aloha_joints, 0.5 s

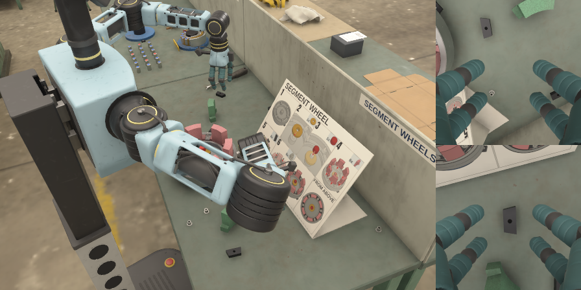R joints 91 78 -123 132 -129 66 0, 367 -298 86, 23 -10 -97, -41 -91 0, 44, tips 19 -30 131, 19 30 131, -19 30 131, -19 -30 131. L joints 93 39 -97 91 92 -84 -92, 514 168 205, 0 0 -100, 80 60 0, 44, tips 19 30 131, 19 -30 131, -19 -30 131, -19 31 131. Torso joints 778. Base. Camera -107 -832 919, 38 66 -65, 83 -55 -7
[1.621, 0.686, -1.697, 1.586, 1.607, -1.474, -1.605, 0.39, 0.019, 0.030, 0.131, 0.019, -0.030, 0.131, -0.019, -0.030, 0.131, -0.019, 0.031, 0.131, 1.589, 1.355, -2.151, 2.309, -2.243, 1.146, -0.001, 0.40, 0.019, -0.030, 0.131, 0.019, 0.030, 0.131, -0.019, 0.030, 0.131, -0.019, -0.030, 0.131, 0.778, 0.000, 0.000, 0.000]

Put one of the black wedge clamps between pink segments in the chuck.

[1.621, 0.686, -1.697, 1.586, 1.607, -1.475, -1.605, 0.39, 0.019, 0.030, 0.131, 0.019, -0.030, 0.131, -0.019, -0.031, 0.131, -0.019, 0.030, 0.131, 1.560, 1.370, -2.161, 2.273, -2.284, 1.107, -0.010, 0.40, 0.019, -0.030, 0.131, 0.019, 0.030, 0.131, -0.019, 0.030, 0.131, -0.019, -0.030, 0.132, 0.778, 0.000, 0.000, 0.000]
